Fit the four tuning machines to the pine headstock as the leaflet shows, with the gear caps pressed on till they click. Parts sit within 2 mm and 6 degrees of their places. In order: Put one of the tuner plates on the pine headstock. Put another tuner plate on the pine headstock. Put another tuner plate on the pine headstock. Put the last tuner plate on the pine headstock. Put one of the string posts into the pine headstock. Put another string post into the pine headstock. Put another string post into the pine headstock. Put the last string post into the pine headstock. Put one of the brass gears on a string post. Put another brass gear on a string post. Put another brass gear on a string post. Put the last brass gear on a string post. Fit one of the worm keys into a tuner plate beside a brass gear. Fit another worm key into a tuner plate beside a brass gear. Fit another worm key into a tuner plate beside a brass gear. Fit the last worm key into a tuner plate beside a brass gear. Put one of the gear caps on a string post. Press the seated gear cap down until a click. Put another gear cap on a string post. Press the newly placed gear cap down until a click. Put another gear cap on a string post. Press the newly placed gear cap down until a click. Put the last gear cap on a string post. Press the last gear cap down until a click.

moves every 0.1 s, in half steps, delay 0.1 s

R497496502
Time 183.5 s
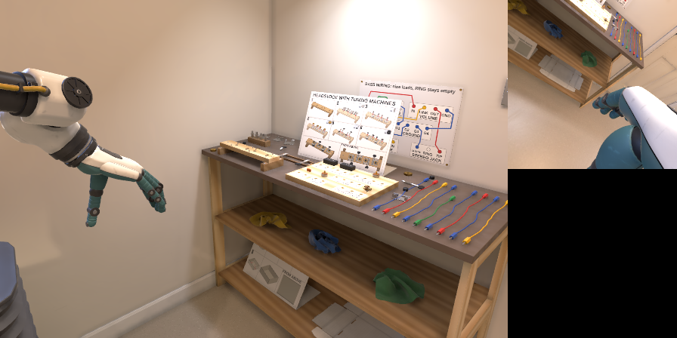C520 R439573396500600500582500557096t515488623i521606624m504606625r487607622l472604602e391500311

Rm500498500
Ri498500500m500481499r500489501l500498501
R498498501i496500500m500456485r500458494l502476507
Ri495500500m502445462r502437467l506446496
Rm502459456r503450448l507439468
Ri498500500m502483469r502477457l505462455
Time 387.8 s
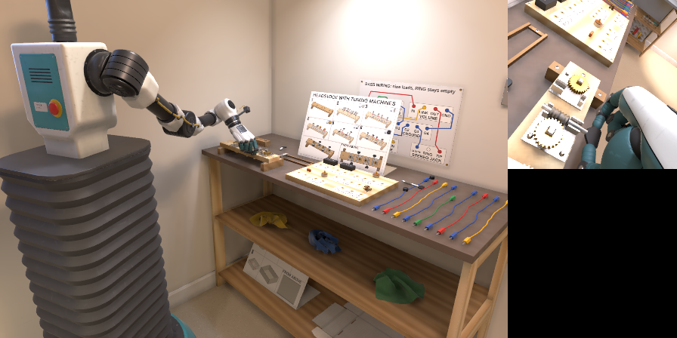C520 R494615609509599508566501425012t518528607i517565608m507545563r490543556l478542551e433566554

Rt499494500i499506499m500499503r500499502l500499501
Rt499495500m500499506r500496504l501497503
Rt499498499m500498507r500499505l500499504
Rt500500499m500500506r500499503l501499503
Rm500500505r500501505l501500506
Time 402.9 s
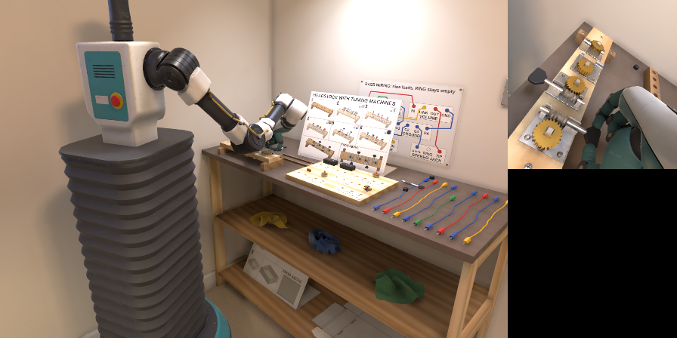C520 R520615618490599495436498577010t518529606i518564608m507545563r490543556l478542551e493579543

hold
hold
hold
Rt501504499i501494498
Rt501500500i500499500
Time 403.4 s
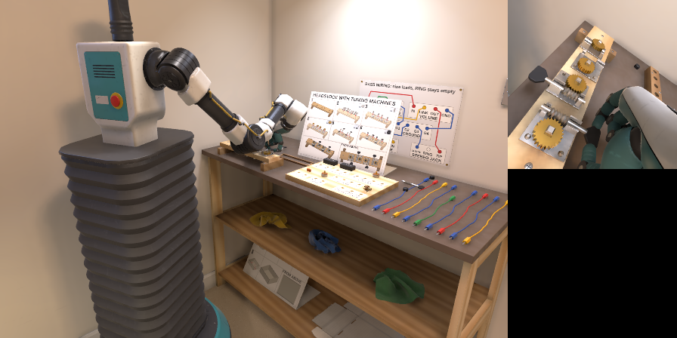C520 R519615618490599495436498577011t518529606i518564608m507545563r490543556l478542551e493579544

Rt500498500i500502500
Rt499496500i500504499
Rt498494500i499506499m500499503r500499502l500499501
Rt499494500i499506499m500499506r500496504l501497503
Rt499498500i499503500m500500507r500499505l500498503
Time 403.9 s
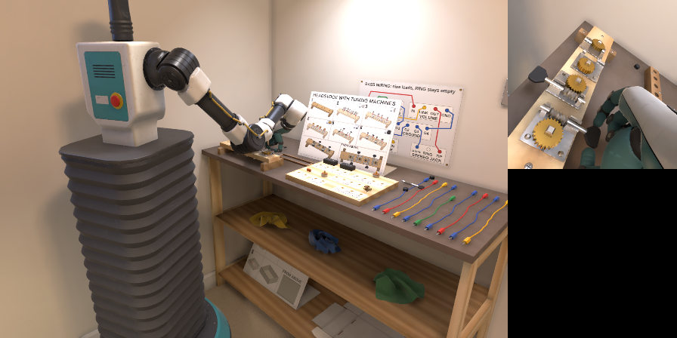C520 R519615618490599495436498577020t517522607i517571607m507544566r490542558l478541552e493579544

Rm500500506r500499503l501498505
Rt500501500m500500505r500501505
Ri500499500m500500504l501499504
Rl500500502
Rr500500502l500500502
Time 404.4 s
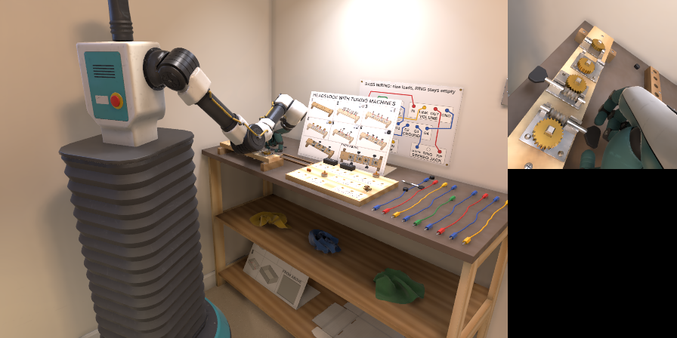C520 R519615618490599495436498577020t517522607i517571608m507544574r490541565l479539559e493579544

hold
R499492498r500499501
R501476494r500499501
R507456489502500499500
R525452473504500492500
R541458458507500487500
R543474454507500487500
